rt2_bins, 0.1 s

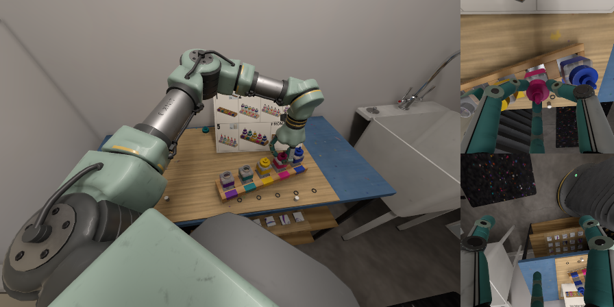R 334 -421 278, 0 0 -100, 0 100 0, 142, tips 0 -82 147, 71 41 147, -71 41 147. L 532 84 119, 0 0 -100, 91 -42 0, 31, tips 0 24 146, 20 -12 146, -20 -12 146. Base. Head 32 47. Camera 92 41 558, 57 37 -73, 54 -84 0

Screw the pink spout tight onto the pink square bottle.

0 128 128 128 128 128 128 0 128 128 128 128 128 128 128 128 128 128 128 128 127 130 95 226 128 128 128 128 128 128 128 128 128 128 128 128 128 128
